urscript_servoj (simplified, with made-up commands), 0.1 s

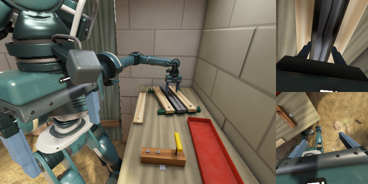R joints 126 61 -85 117 -56 113 -116, 320 -252 1161, 0 0 -100, 0 -100 0, 110. L joints 69 93 -73 87 -89 87 -66, 349 592 918, -2 1 -100, 87 50 -1, 66. Torso joints 366. Base. Camera 496 -360 1322, -38 83 -41, 91 42 0
right: servoj([2.1925, 1.0583, -1.4759, 2.0372, -0.9733, 1.9719, -2.0214])
right: rq_move(0)
left: servoj([1.2096, 1.6174, -1.2729, 1.5126, -1.5593, 1.5234, -1.1537])
left: rq_move(101)
set_torso([0.366])
set_base([0.000, 0.000, 0.0000])

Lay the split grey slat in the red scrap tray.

left: servoj([1.1911, 1.6109, -1.2849, 1.4694, -1.5557, 1.4903, -1.1832])
set_base([0.000, 0.000, 0.0001])
